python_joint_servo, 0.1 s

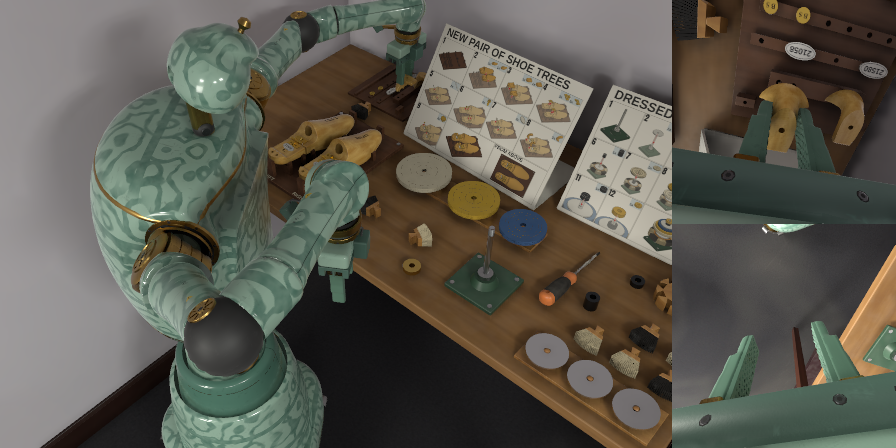R joints 143 49 -107 130 -89 104 -133, 338 -186 1120, -1 0 -100, 7 100 0, 53. L joints 71 81 -61 59 118 -110 -25, 388 696 941, -5 4 -100, 59 80 0, 23. Torso joints 301. Base. Camera 473 -904 1982, -13 70 -71, 99 13 -6
right.servo_j([2.498, 0.852, -1.871, 2.262, -1.559, 1.818, -2.327])
right.gripper.move(0.053)
left.servo_j([1.235, 1.419, -1.073, 1.026, 2.067, -1.916, -0.428])
left.gripper.move(0.023)
torso.move(0.301)
base.move(0.000, 0.000, 0.000)

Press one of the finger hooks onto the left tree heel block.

left.servo_j([1.248, 1.418, -1.066, 1.020, 2.072, -1.944, -0.420])
left.gripper.move(0.013)
